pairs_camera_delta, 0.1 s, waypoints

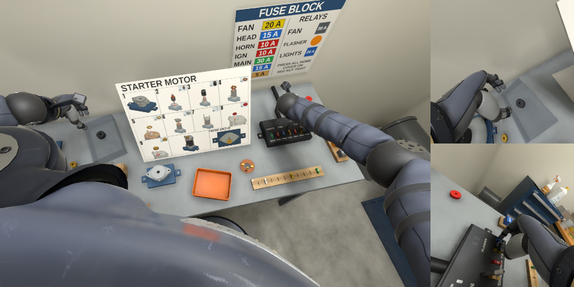R 361 -59 774, 16 46 87, 98 -15 -11, 0, tips 14 39 122, 16 60 126, 7 45 63, -10 43 56, -22 42 51. L -440 -81 655, 0 45 89, 32 85 -43, 44, tips 15 -17 124, 23 -77 125, 6 -76 125, -10 -40 66, -21 -39 60. Base. Head 23 63. Camera 707, 0 -45 -89

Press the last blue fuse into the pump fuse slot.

R: position x=+0 y=-7 z=-13 rotation rx=+0.4 ry=+0.4 rz=-0.2 thumb thumb_x=+1 thumb_y=-2 thumb_z=+1 index index_x=+0 index_y=+1 index_z=+0 middle middle_x=+0 middle_y=+0 middle_z=+2 ring ring_x=+0 ring_y=-1 ring_z=+1 little little_x=+0 little_y=-1 little_z=+1 | L: position x=+0 y=+0 z=+0 grip=+1 thumb thumb_x=+0 thumb_y=+0 thumb_z=+0 middle middle_x=+0 middle_y=+1 middle_z=+0 ring ring_x=+0 ring_y=+0 ring_z=+0 little little_x=+1 little_y=+0 little_z=+0 | base forward=+0 left=+0 turn_left=+0.0 | head pan=-0.9 tilt=-0.7
